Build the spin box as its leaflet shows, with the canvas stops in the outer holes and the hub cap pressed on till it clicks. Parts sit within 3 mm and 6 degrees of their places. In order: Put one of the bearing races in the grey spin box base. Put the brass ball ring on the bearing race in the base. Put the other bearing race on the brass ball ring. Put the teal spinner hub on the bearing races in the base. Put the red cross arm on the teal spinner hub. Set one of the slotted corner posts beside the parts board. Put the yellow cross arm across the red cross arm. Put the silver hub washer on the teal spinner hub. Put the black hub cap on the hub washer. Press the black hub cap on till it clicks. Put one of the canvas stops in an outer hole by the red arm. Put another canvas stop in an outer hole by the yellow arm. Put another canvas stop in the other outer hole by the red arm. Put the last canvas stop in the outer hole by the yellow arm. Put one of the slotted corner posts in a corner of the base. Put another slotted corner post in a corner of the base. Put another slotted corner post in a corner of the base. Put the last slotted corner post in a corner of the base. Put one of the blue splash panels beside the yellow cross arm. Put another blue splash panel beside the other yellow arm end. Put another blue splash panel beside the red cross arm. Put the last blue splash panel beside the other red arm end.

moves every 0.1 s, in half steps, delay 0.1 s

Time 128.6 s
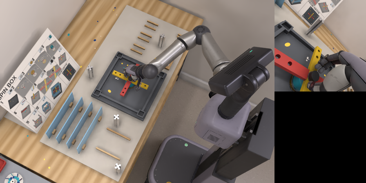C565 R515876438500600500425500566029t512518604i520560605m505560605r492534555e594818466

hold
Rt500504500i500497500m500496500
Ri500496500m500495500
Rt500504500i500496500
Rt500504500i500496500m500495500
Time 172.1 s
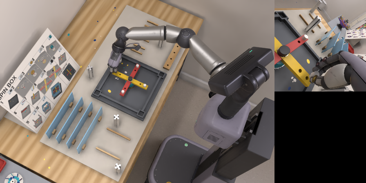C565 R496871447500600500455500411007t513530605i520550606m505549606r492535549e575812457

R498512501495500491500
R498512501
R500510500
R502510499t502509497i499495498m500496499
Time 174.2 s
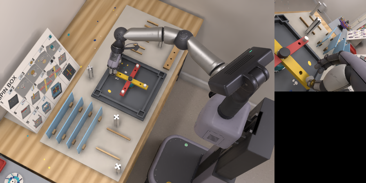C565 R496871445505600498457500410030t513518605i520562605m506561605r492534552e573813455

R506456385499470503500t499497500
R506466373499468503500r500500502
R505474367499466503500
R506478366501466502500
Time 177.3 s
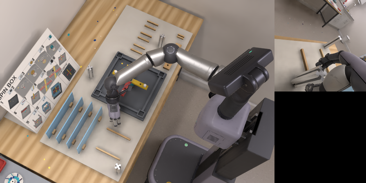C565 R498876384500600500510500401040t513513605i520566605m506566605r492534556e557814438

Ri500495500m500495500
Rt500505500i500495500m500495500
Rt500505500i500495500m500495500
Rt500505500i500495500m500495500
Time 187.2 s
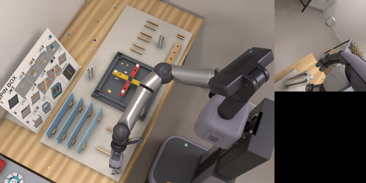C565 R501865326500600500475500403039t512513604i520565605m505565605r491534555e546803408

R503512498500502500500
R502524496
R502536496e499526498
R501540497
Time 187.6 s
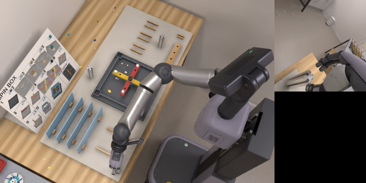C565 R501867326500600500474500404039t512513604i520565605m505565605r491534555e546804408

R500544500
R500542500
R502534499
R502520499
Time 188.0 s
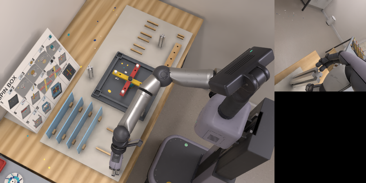C565 R501874326500600500474500404039t512513604i520565605m505565605r491534555e546809407

R502510499
hold
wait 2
Rt500505500i500496500m500496500
hold
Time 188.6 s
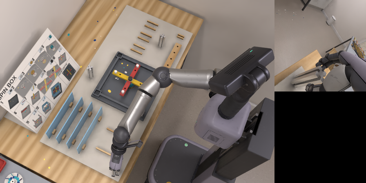C565 R501876326500600500474500404039t512513604i520565605m505565605r491534555e546810406

Ri500496500m500496500
Rt500504500i500496500m500496500
Ri500496500m500496500
Rt500503500i500496500m500496500
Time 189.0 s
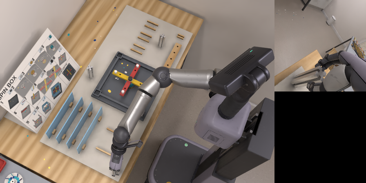C565 R501876326500600500474500404030t512518604i520560605m505560605r491534555e546810406

Rt500503500i500496500m500496500
Rt500504500i500496500m500496500
Ri500496500m500496500
Rt501500500i500501500m500501500
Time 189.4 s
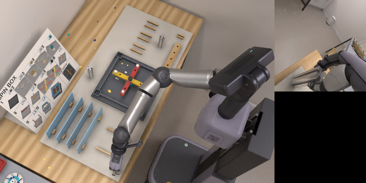C565 R501876326500600500474500404021t512521604i520555605m505555605r491534555e546810406

Rt501508498i499497499m500497499r500500499
Rt502517495i499493498m500493497r500500497
Rt502522493i499490497m499490496
Ri499490497
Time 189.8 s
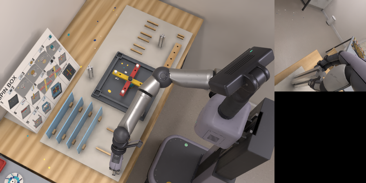C565 R501876326500600500474500404019t513523604i520555605m506555605r491534553e546810406

R503490501i499489497m499489496r500500498
R503472501r500500498
R503446505t501520493r500500498
R507420512r500500498
R514402527497502499500
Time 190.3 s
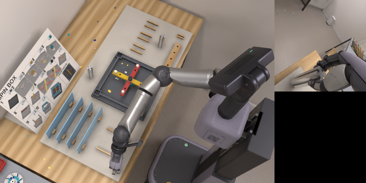C565 R501873326500600500474500404018t513524604i520554605m505554605r491534551e546808407

R519394544r500501498e515442561
R528400563496502498500
R535408582496504498500
R541420597496504498500r500501499
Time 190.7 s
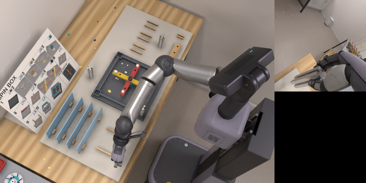C565 R504857332500600499473499404018t512524604i520554605m505554605r491535548e548798416

R546432608493504497500
R550444615493504497500e566478614
R551454621493504497500e576492615
R553464624495506496500e582504610
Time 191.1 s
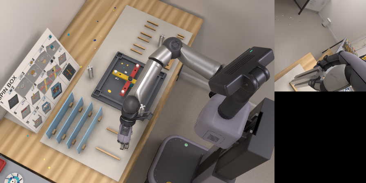C565 R510845349501600496470496405018t512524604i520554605m505554605r491536548e557791434

R554470626495506496500e590512605
R554478626494506494500e598516598
R554484626492504495500
R554488626492504495500
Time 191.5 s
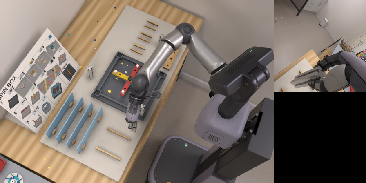C565 R519840369502600492467494406018t512524604i520554605m505554605r491536548e571792451

R555492628493504497500
R553494629495506496500
R553498629495506496500e618532549
R552500627494506494500e610534537
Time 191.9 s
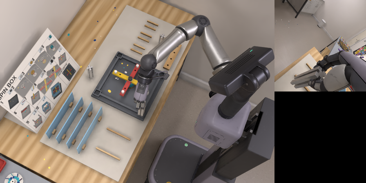C565 R527838390504599488464490407018t512524604i520554605m505554605r491536548e590796464

R554504626492504495500
R554506626492504495500
R552510627493504497500
R552516627495506496500
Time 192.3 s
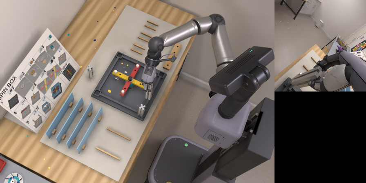C565 R536838411505599484461487409018t512524604i520554605m505554605r491536548e608801469

R552522627495506496500
R553528624494506494500
R552534623493504497500
R549546617493504497500
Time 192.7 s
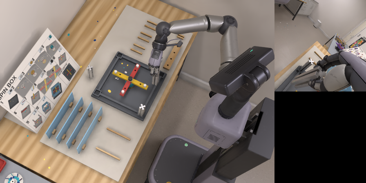C565 R545841432506598480458485411018t512524604i520554605m505554605r491536548e622804470

R546556608495504496500
R539570593495504496500
R531584575
R523586554499502498500
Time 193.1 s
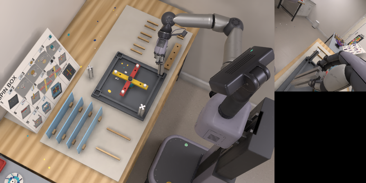C565 R552850450507597476456482412018t512524604i520554605m505554605r491536548e629807469

R514576531
R506554515
R503532505
R500512500
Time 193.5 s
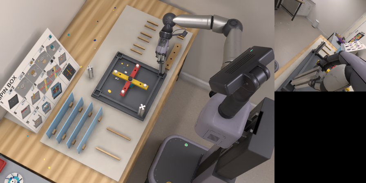C565 R555863457508597475455482413018t512524604i520554605m505554605r491536548e628809469

hold
hold
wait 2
Ri498489497r500501499
R500496496
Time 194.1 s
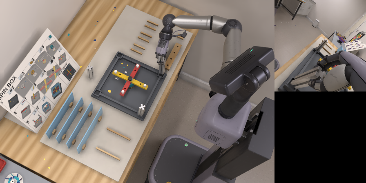C565 R555865458508597476455482413018t512524604i520554605m505554605r491536548e628809469

hold
hold
hold
R497504495495500496500
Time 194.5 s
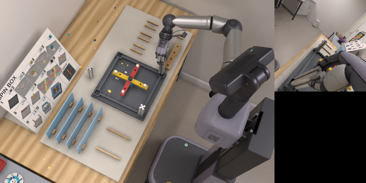C565 R555865457508597476455482413018t512524604i520554605m505554605r491537547e628809469

R499510494493500492500
R499514494
R498514497
R499510498
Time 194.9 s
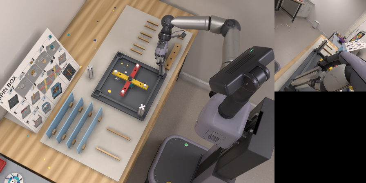C565 R555866457511596473454481413018t512524604i520554605m505554605r491537547e626809469

R499508498
R498504501
R498502504
R497500507
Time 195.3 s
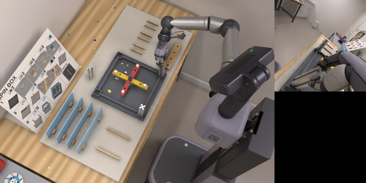C565 R555868457511596473454481413018t512524604i520554605m505554605r491537547e625810469

R497500507
hold
R499500498504500502500
R503502489512500504500
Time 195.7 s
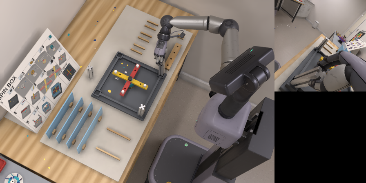C565 R555868458511596473454481413018t512524604i520554605m505554605r491537547e624810469

R507502480520500507500
R510504473526500508500
R510506471526500508500
R509510472524500509500
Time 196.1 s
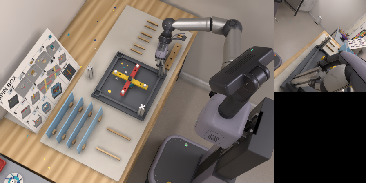C565 R555869456508598483455489412018t512524604i520554605m505554605r491537547e628809469

R508510474521500508500
R506508478517500506500
R504506484514500503500
R503504489
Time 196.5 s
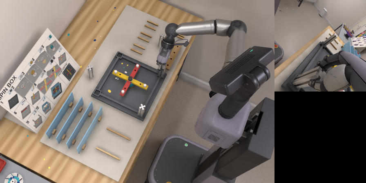C565 R557871452504600495455497411018t512524604i520554605m505554605r491537547e633809468

hold
hold
hold
Rt501516495i499491497m500492497
R499496498t500505499i500497499m500497499
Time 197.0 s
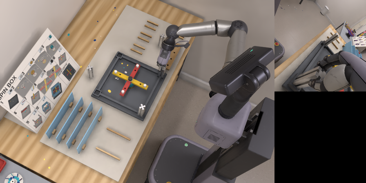C565 R557872452503600497455499411018t512524604i520554605m505554605r491537547e634809468

Rt500499500i500501500m500501500
R499492498t500498500i500502500m500502500
R501480497t500497500i500504500m500503500
R500464500t500497500i500504500m500504500
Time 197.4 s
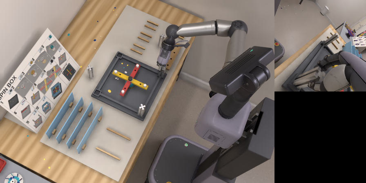C565 R557871452503600497455499411023t512521604i520556606m505556605r491537547e634809468

R501446513500508500500t500492500i500509500m500509500r500499504
R501436532501516502500t501493500
R501442560501530502500r500499504
R501458581503538501500r500499504
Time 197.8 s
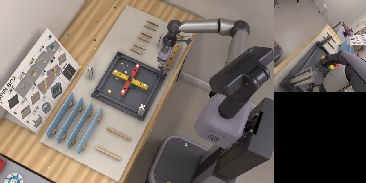C565 R557863455502600497450499413038t512514604i520564606m505565605r491536550e636808467

R502474594503544501500r500499504
R501486599503546501500r500499504
R502494601503548501500
R502498601503548501500
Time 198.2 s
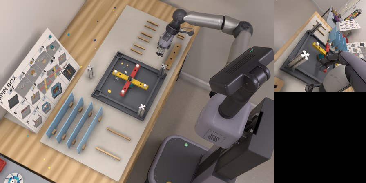C565 R557859470501600498431499428040t513513604i520565605m505566605r491534555e640808466

R502502601503548501500
R501506599503548501500
R502512597503546501500
R502520590504544502500
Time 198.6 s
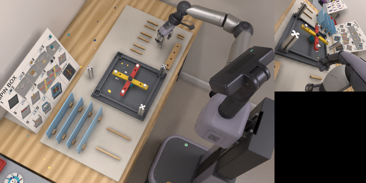C565 R557859487501600498414500449040t513513604i520565605m505566605r491534555e640808466

R504528572503534501500
R503532552503526501500
R500522528
hold
